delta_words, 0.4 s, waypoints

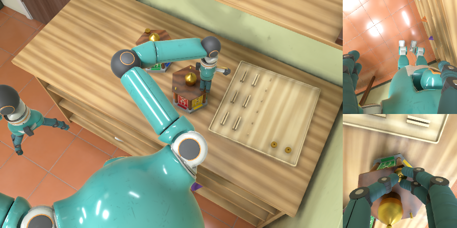R 104 1104 683, 0 100 -4, -21 -4 -98, 2, tips 0 -10 144, 12 11 146, -12 6 144. L -421 881 371, 0 100 0, 88 0 47, 126, tips 0 75 145, 12 -74 147, -12 -74 147. Base. Camera 1257, -3 89 45, 100 3 0

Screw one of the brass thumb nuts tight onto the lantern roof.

R left 1 down 2 near 1 cw 18 close 2t500507497i500493497m500498500 L right 0 B500500500
